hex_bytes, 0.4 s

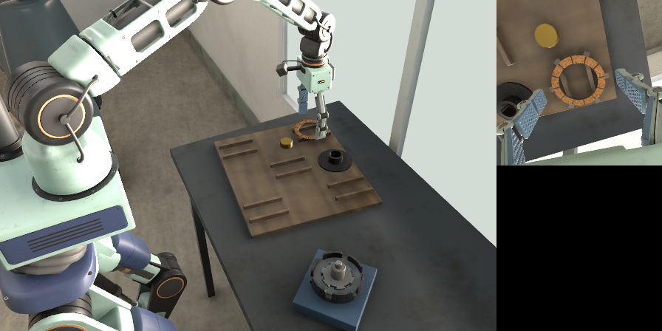R 136 749 1044, 0 100 0, -28 0 96, 113. Base. Camera 800, -3 65 76, 100 5 0

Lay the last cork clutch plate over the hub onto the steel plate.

8037FA8B980180180E2DB800800800
